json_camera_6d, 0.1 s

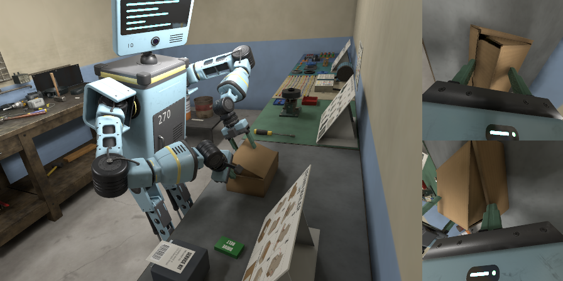R 82 137 1069, 43 45 78, -23 89 -38, 0. L 151 34 1207, 47 86 20, 77 -29 -57, 73. Base. Camera 1548, -9 -90 -42
{"right": {"position": [0.082, 0.137, 1.069], "rotation": [0.872, 0.018, -0.489, -0.233, 0.894, -0.383], "gripper": 0.000}, "left": {"position": [0.151, 0.034, 1.207], "rotation": [0.428, -0.426, 0.797, 0.769, -0.292, -0.569], "gripper": 0.073}, "base": [0.000, 0.000, 0.000]}

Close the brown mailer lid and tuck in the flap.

{"right": {"position": [0.084, 0.141, 1.072], "rotation": [0.871, 0.019, -0.491, -0.239, 0.890, -0.389], "gripper": 0.000}, "left": {"position": [0.140, 0.038, 1.215], "rotation": [0.429, -0.429, 0.795, 0.837, -0.142, -0.528], "gripper": 0.073}, "base": [0.000, 0.000, 0.000]}
